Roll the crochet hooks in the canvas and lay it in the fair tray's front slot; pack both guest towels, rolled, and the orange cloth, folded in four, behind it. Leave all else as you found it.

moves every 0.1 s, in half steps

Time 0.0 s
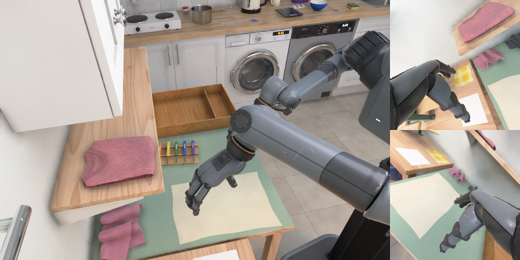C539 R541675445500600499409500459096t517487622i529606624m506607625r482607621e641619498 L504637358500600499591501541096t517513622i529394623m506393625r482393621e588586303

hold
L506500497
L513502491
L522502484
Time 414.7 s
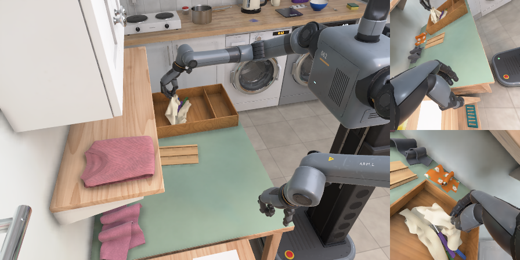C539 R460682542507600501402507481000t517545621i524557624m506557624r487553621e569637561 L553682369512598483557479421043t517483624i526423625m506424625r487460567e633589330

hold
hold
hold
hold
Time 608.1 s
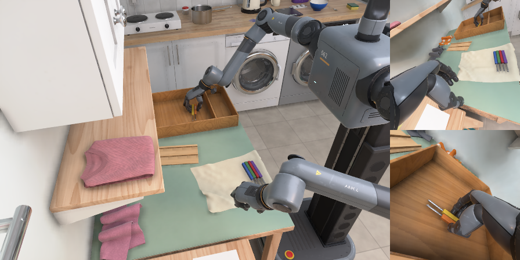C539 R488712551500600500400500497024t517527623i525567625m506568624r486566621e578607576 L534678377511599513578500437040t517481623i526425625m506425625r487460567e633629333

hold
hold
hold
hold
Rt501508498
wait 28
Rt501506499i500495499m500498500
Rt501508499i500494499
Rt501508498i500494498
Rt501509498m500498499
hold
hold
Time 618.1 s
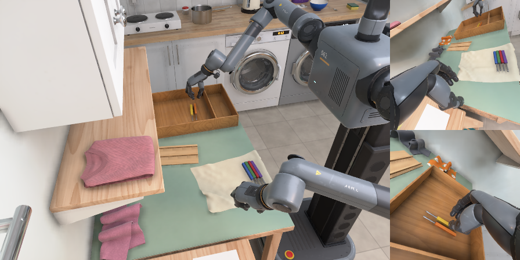C539 R492688547500600501400500496009t517535624i525560625m506562625r486560621e585590578 L534678377511599513578499437040t517481623i526425625m506425625r487460567e633629333

R540484442500488500500t500505500i499494500m500494500r500495500
R545498433500486500500t500505500i499494500m500495500r500495500
R547502431498486498500t500504500m500494500r500495500
R549500429498488498500t500501499i500498499m500499499
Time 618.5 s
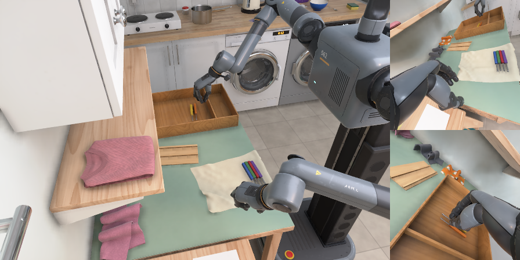C539 R501686533500600501401500486000t517540624i524553625m506555625r487554621e588588578 L534678377511599513578499437040t517481623i526425625m506425625r487460567e633629333

R549500429500488500500t501506498i500495498m500498499
R547500429500486500500t501510497i499493498m500498499
R549502429500486500500t501507498i500495499
R547502431500486500500t501504499i500496499m500499500
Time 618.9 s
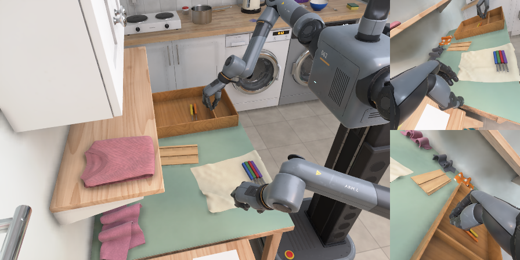C539 R512686517499600501403500476000t516543623i524552625m506553624r487552621e588589579 L534678377511599513578500437040t517481623i526425625m506425625r487460567e633629333

R547500431500486500500e486508497
R549502429500486498500
R547502429498486500500
R547504429498488500500t501503499i500497499
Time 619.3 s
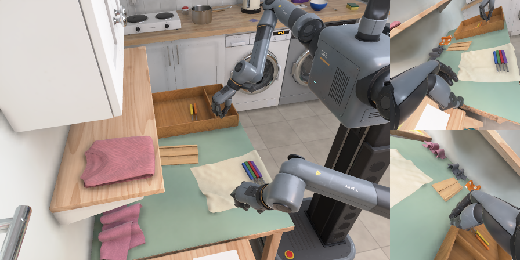C539 R523686501499600500406499466000t516542623i524552625m506553624r487552621e584593578 L534678377511599513578499437040t517481623i526425625m506425625r487460567e633629333

R541510429
R539516426
R535522426
R533526426e448572467
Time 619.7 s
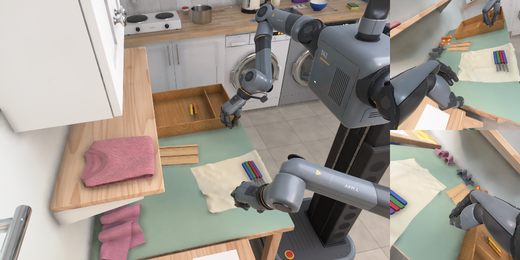C539 R531689485499600500407499464000t516541624i524552625m506553624r487552621e576605575 L534678377511599513578500437040t517481623i526425625m506425625r487460567e633629333

R532526424500502500500e445574457
R532524424500502500500t500504499
R532524424500502500500
R533526426500502500500
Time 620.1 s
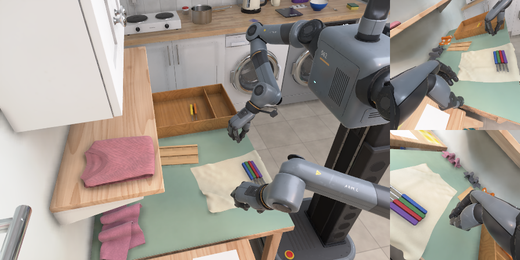C539 R538695469499600500406500465000t516542624i524552625m506553624r487552621e565622565 L534678377511599513578499437040t517481623i526425625m506425625r487460567e633629333

R535526426500502500500
R535524426500502500500t501503499e469564431
R529520431i500498499
R524518441500502500500
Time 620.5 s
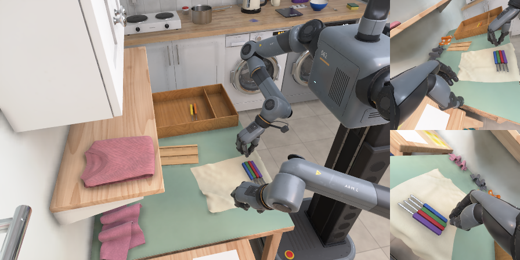C539 R545700453499600501406500466000t516542624i524552625m506553624r487552621e558637550 L534678377511599513578499437040t517481623i526425625m506425625r487460567e633629333

R521516452
R518514462i500497499
R513510472
R510506479e496510478
